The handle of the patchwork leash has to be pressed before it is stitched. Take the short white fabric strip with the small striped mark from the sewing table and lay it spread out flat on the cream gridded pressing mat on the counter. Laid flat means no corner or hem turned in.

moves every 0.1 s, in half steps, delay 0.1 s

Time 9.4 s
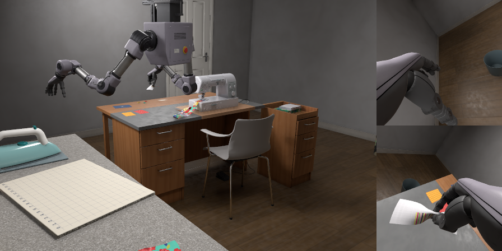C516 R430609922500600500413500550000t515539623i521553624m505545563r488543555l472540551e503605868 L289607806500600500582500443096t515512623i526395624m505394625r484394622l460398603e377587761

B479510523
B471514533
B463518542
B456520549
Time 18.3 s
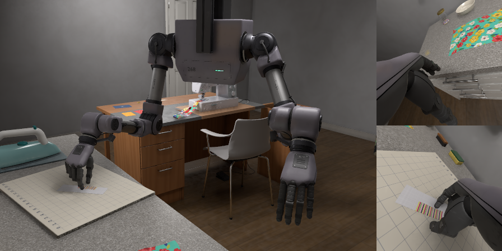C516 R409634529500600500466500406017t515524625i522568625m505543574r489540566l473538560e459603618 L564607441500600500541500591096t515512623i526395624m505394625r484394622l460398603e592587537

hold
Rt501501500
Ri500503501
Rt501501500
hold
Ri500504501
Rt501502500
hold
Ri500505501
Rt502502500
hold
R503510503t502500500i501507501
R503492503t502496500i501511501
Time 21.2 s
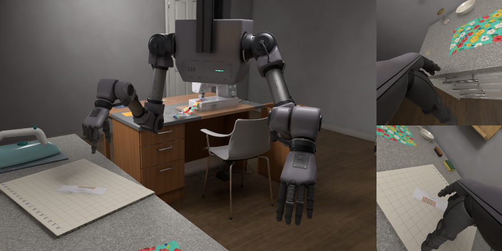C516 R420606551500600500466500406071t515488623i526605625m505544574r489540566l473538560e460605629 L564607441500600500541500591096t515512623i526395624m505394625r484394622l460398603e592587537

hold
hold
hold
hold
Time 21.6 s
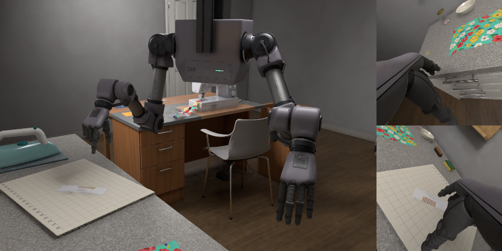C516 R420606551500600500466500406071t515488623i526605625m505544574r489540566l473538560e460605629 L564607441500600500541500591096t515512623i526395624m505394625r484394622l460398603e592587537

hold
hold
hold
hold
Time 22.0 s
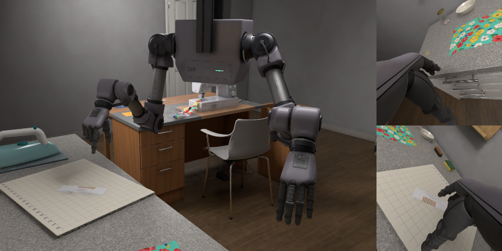C516 R420606551500600500466500406071t515488623i526605625m505544574r489540566l473538560e460605629 L564607441500600500541500591096t515512623i526395624m505394625r484394622l460398603e592587537

done
